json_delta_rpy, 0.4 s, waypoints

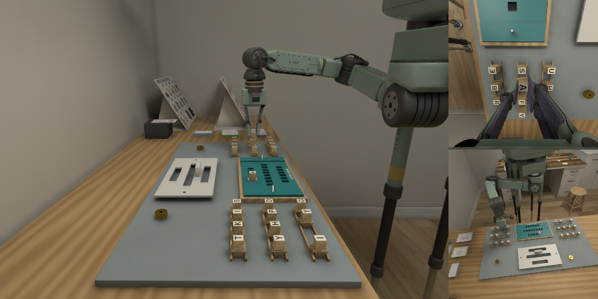R 524 -355 107, 0 0 -100, 98 -22 0, 17. Base. Camera 811 582 340, -18 -94 -30, -98 19 -2

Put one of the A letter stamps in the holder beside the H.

{"arm": {"position": {"x": 51.6, "y": 158.1, "z": 5.4}, "rotation": {"roll": 0.6, "pitch": 1.6, "yaw": 0.0}, "grip": 0.11}, "base": {"forward": -0.2, "left": 0.1, "turn_left": 0.0}}
